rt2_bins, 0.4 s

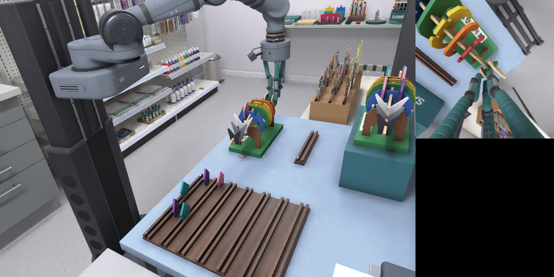R 594 275 926, 1 -1 -100, -97 23 -2, 15. Base. Camera 696 -759 1342, -31 81 -49, 95 30 -9

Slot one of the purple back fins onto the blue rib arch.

0 128 128 130 128 129 128 203 128 128 128
